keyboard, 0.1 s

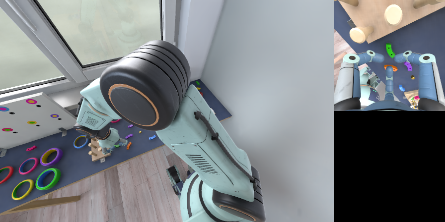R -269 604 185, 1 100 0, 53 0 85, 26, tips 0 -21 132, 18 11 133, -18 10 133. Base. Camera 640, 0 83 56, 100 0 0

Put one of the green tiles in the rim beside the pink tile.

> f1
